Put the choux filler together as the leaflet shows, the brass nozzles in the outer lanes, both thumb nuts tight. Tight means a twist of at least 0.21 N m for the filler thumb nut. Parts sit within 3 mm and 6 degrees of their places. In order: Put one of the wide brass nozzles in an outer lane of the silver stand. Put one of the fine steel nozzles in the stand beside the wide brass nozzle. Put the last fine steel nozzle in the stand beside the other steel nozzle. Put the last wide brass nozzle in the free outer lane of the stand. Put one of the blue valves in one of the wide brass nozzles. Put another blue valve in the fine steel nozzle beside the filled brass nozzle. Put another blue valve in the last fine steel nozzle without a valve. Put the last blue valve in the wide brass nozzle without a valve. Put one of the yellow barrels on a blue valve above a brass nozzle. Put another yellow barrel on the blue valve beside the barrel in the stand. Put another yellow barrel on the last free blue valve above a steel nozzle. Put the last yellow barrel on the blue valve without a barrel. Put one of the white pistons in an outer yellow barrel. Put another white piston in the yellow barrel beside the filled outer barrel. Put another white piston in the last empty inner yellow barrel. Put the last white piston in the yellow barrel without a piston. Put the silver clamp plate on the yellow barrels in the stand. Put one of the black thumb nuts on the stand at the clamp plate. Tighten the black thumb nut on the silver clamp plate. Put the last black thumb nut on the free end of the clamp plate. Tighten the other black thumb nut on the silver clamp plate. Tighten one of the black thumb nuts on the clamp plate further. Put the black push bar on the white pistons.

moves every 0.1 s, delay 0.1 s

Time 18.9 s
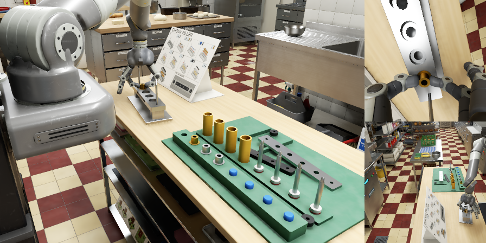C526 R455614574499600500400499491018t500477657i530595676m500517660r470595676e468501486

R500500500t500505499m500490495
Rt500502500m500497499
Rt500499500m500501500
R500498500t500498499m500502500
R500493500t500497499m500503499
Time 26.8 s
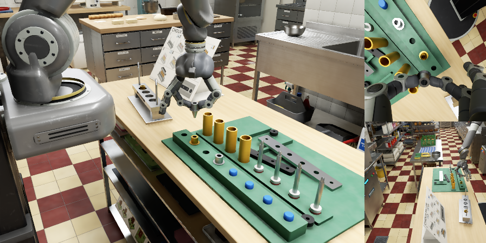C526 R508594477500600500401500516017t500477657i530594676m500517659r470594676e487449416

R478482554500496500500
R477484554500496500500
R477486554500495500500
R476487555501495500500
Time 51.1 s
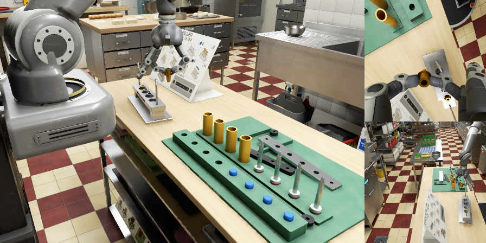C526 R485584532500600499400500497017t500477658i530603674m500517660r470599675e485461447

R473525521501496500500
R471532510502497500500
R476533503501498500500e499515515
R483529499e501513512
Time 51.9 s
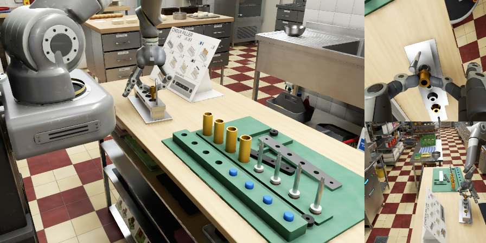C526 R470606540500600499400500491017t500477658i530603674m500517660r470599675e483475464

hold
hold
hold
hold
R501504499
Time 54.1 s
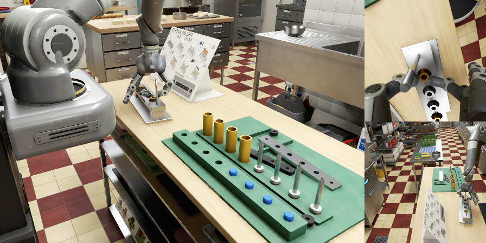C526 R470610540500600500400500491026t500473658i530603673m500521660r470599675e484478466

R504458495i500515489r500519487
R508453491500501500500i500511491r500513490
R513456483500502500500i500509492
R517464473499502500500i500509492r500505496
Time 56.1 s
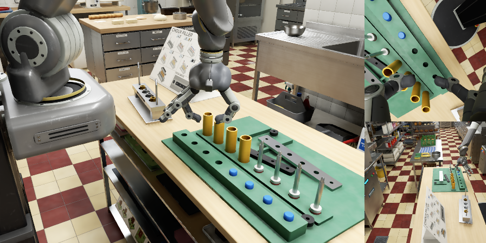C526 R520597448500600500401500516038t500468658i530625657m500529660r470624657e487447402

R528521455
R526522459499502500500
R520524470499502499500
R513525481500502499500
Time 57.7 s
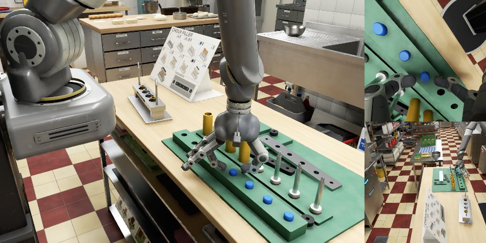C526 R535621425500600500402500521036t500469658i530625657m500528660r470624657e505462395

R500504499
hold
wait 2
Rt500505500m500495500
hold
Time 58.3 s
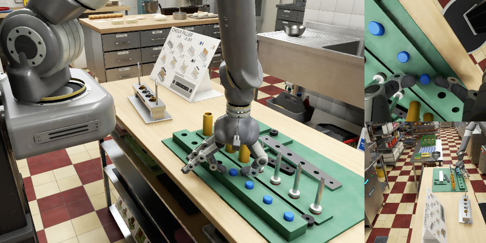C526 R534622425500600500402500521036t500469658i530625657m500528660r470624657e506463396

Rm500495500
Rt500503500m500495500
Rt500503500m500495500
Rt500503500m500495500
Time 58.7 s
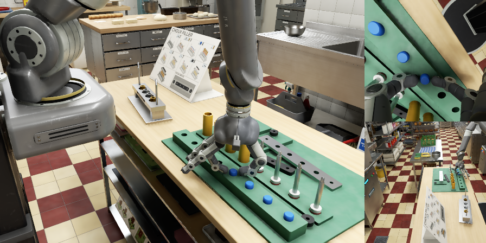C526 R534622425500600500402500521025t500474658i530625657m500522660r470624657e506463396

Rt500504500m500495500
Rt500504500m500495500
Rt500504500m500499500
Rt500500499i500499501m500498499r500499500
Rt500502498i500495504m500495497r500496503
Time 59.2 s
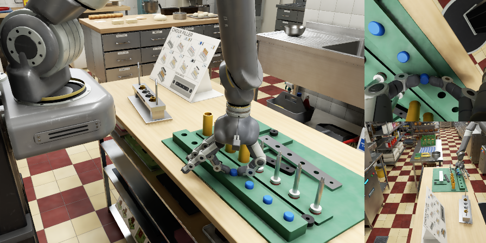C526 R534622425500600500402500521017t500477659i530625657m500518661r470624657e506463396

Rt500503497i500493506m500491495r500493506
R500498500i500493506m500492496r500492506
R500495500t500505498i500492506m500492497r500492506
R500492500i500492506r500492506
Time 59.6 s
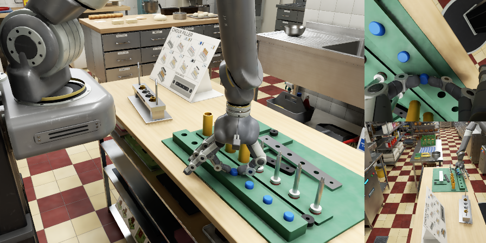C526 R534622425500600500402500521015t500478657i530618663m500516659r470617663e506463396

R500488500i500492506r500492505
R500488500t500505498i500492505m500493497r500492505
R500490500t500506498i500492505r500492505
R500494500i500493504r500492505
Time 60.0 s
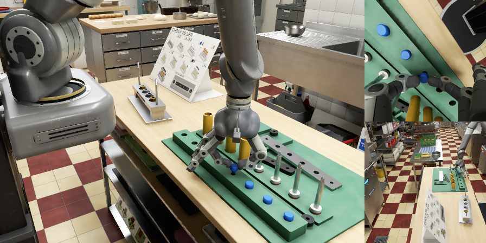C526 R534617425500600500402500521014t500478658i530608670m500515659r470607669e503460394

Ri500493504r500492505
Ri500494503m500492497r500492504
hold
Ri500496502r500496502
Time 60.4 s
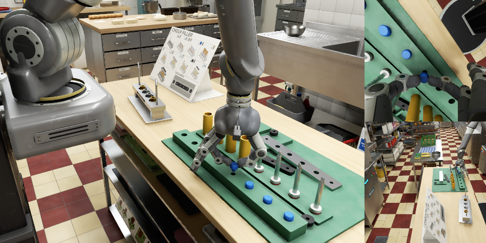C526 R534616425500600500402500521014t500479658i530600674m500515660r470598675e502459393

R500497501i500496502m500492496r500497501
R500492503
R498486508
R495480516500499501500
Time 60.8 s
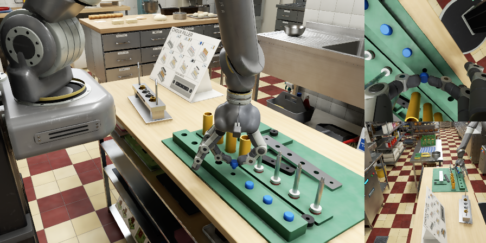C526 R534613426500600500402500521013t500479658i530596676m500515660r470594676e501458393

R491476526499498501500
R488474536499498500500
R483475544499498500500
R479476548499497501500
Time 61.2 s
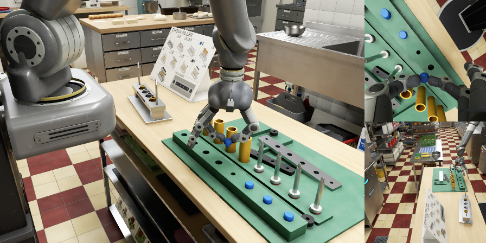C526 R530602440500600499402500519013t500479658i530596676m500515660r470594676e494452397

R478479549499497501500
R478481550499497501500
R476483552499496501500
R475485552498495501500
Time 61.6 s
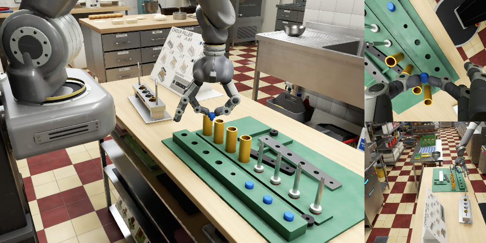C526 R520593462500600497401500514013t500479658i530596676m500515660r470594676e489449407

R475486552498496501500
R474488551499496501500
R473490551499495500500
R473491552499495500500
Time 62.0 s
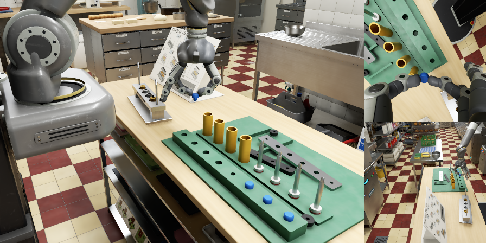C526 R508587485499600494400499507013t500479658i530596676m500515660r470594676e487450419

R472492552499495500500
R472494552499495500500
R472496551499496501500
R471497552499496500500
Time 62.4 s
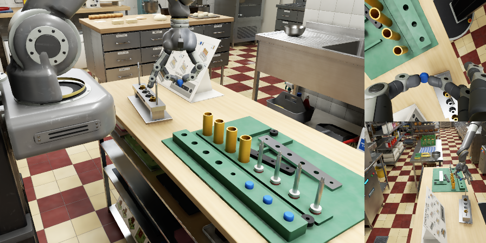C526 R495584508499600492400499499013t500479658i530596676m500515660r470594676e487455434

R471499551498495500500
R470500551499495500500
R470502551499496500500
R470504550499496500500
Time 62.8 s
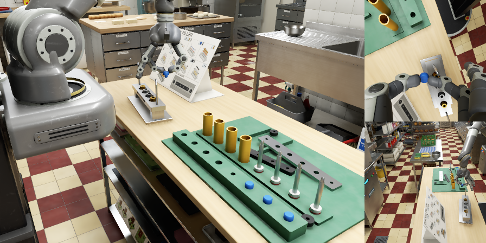C526 R482584531500599488400499492013t500479658i530596676m500515660r470594676e484464451

R470507550499496500500e486532540
R470510550500496500500e482535540
R470514549500496499500e477538540
R470517547500496499500
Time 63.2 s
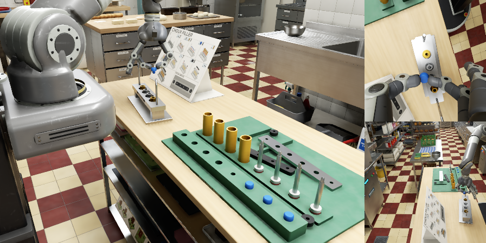C526 R469587554500599486401498487013t500479658i530596676m500515660r470594676e477478470

R473521542500497500500
R477524535500498500500
R483525526501498499500
R489523517
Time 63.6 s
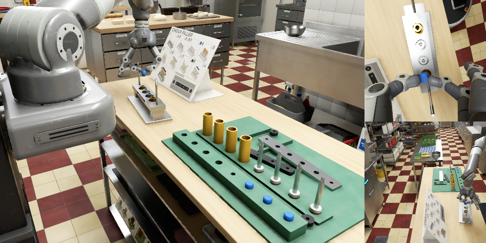C526 R457597571501599484402498483014t500479658i530596676m500515660r470594676e465498487

R495519508501499500500
R500515503
R502509500
R501503500
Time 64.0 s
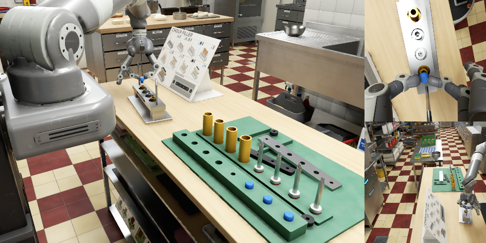C526 R455605575501599484402498481013t500479658i530596676m500515660r470594676e460508491

hold
hold
R500505499
R500511499
R500514499
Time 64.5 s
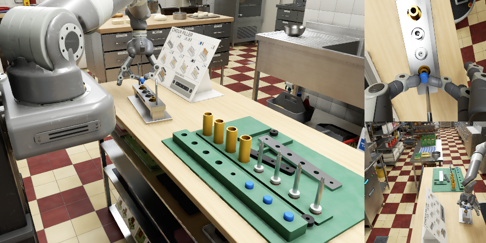C526 R455606575501599485402498481013t500479658i530596676m500515660r470594676e460508491

R500513499
R500507500
hold
hold
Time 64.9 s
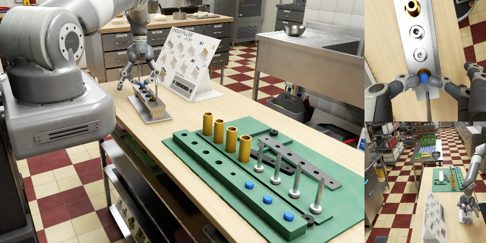C526 R455611574501599485402498481014t500479658i530596676m500515660r470594676e460511492

hold
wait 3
R500500500
hold
hold
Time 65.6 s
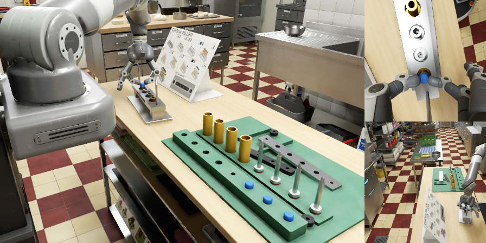C526 R455611575501599485402498481013t500479658i530596676m500515660r470594676e460511491

hold
R500501500500501500500t500503498i500499500m500495497
Rt500501500i500499500m500499500
Rt500499500i500501500m500501500
Rt500497500i500501500m500503500
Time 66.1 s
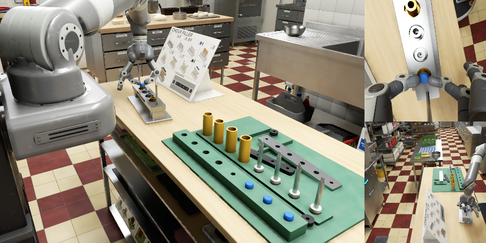C526 R455611574501599485402498482014t500479658i530595676m500515660r470594676e460511491

R500495500500499500500t500496500m500504500
R500488500t500494500i500503498m500507500r500504498
R500483499500500500500t500491500i500515491m500511500r500515492
R501481498500501500500t500494500i500521487r500517491
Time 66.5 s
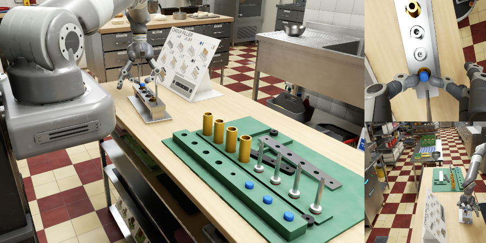C526 R455609575501599485402498481021t500475658i530596676m500519660r470595676e460509491

R505480494500502500500i500519488r500521487
R510478487500504500500t500499500i500514490r500517488
R516477476500507500500i500509493r500512491
R523476467500510500500i500506495r500507494
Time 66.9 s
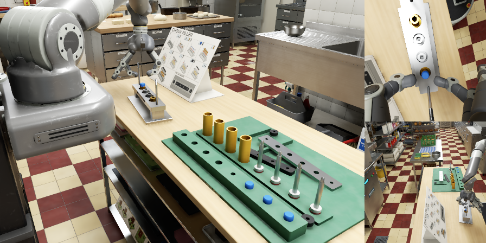C526 R457600572501599485401499485036t500469658i530618662m500528660r470617663e463501488

R528477459501513500500
R531479453501515501500i500501499r500502498
R533483450500517501500
R534486449500519500500e524466458
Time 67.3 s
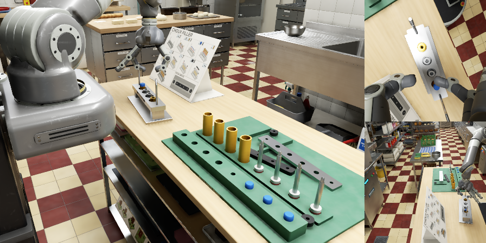C526 R469590554499599488400499504036t500469658i530624658m500528660r470624657e476481473

R534489449500520500500i500502498
R533490449501520500500
R533492448501522500500
R533494447500523500500
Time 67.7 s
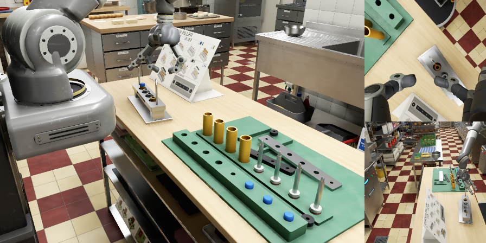C526 R484585531496599491406499534036t500469658i530623659m500528660r470624657e484465453

R534496447500523500500
R533497448500523499500
R532498447500523499500
R531499447501523499500
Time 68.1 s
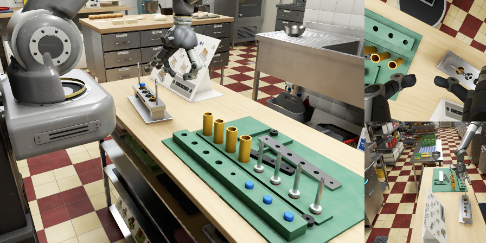C526 R498583508494600494424499565036t500469658i530623659m500528660r470624657e485454435

R532501447501524499500
R532502447500524499500
R531503447499524499500
R530504447500523498500
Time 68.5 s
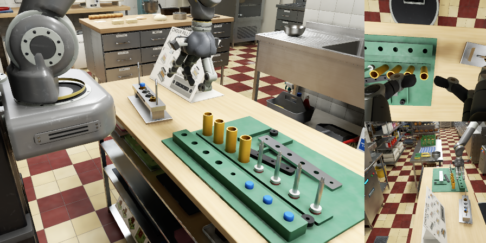C526 R513583484494600498453499588036t500469658i530623659m500528660r470624657e482447421

R529506446500522498500
R529507445499522498500
R529509446499522499500
R528511447500521499500
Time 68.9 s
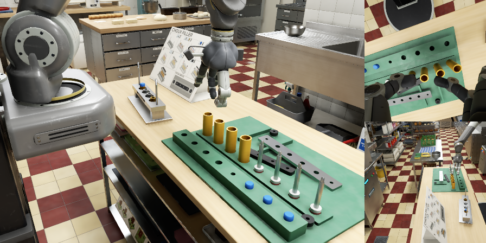C526 R526586460496600500487499599036t500469658i530623659m500528660r470624657e481445412

R526513446500520498500
R525516446499518498500
R522519447499517498500
R520523448499516498500
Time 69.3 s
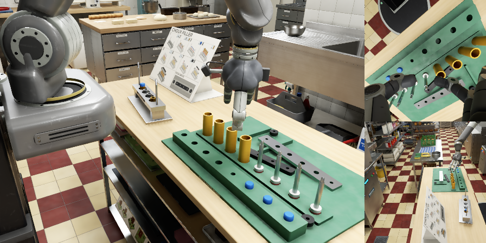C526 R538592436498600501518499598036t500469658i530623659m500528660r470624657e485446404

R514528453499513499500
R507531462499510499500
R500533475499507499500
R495531488499504499500
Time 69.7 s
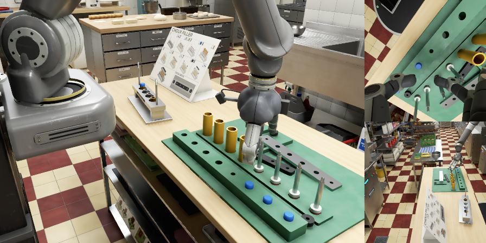C526 R544604415499600501539500592036t500469658i530623659m500528660r470624657e493452398

R496524496499502499500
R498516500
R499508500
hold
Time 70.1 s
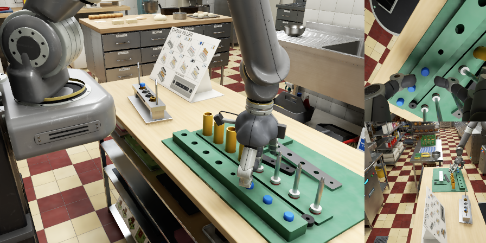C526 R543615411500600500543500590036t500469658i530623659m500528660r470624657e500458399

hold
hold
R501503501
R501507502
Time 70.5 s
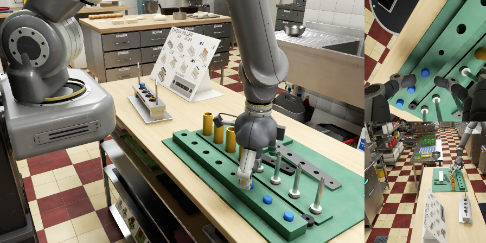C526 R543616411500600500543500590036t500469658i530623659m500528660r470624657e500458399

R500511501
R500513500
R500511500
R500508500
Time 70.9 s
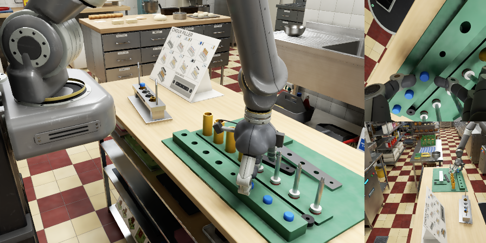C526 R543621412500600500543500590036t500469658i530623659m500528660r470624657e504461400

R500504500
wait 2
Rt500504500i500502498m500496500
Rt500505500m500495500
Rt500505500m500495500
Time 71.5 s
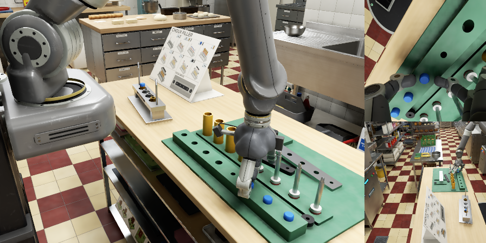C526 R543622412500600500543500590035t500470658i530623659m500528660r470624657e505463400

Rt500504500m500495500
Rm500495500
Rt500503500m500495500
Rt500503500m500495500
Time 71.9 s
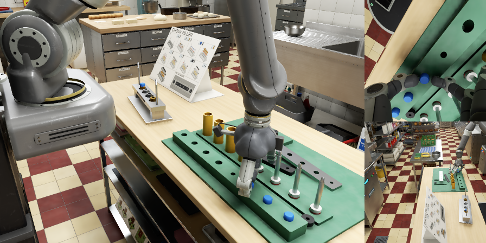C526 R543622412500600500543500590024t500475658i530622659m500522660r470624657e505463400

Rt500504500m500495500
Rt500504499m500498500
Rt500501498i500502498m500498498r500499501
Rt500502498i500499500m500495497r500496504
